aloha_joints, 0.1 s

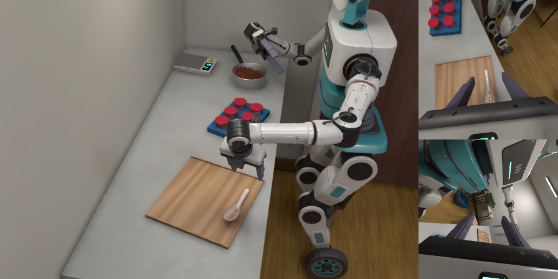R joints 24 28 -11 105 -56 99 57, 318 -75 235, -45 89 -11, 34 29 90, 80. L joints 95 74 -93 65 -67 104 -117, 408 502 150, -14 -40 -91, -94 34 0, 80. Torso joints 360. Base. Camera 422 1508 1091, 9 -77 -63, -99 -12 1
[1.656, 1.297, -1.618, 1.129, -1.175, 1.819, -2.034, 0.62, 0.425, 0.486, -0.196, 1.839, -0.981, 1.731, 0.991, 0.62, 0.360, 0.000, 0.000, 0.000]

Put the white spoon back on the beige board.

done
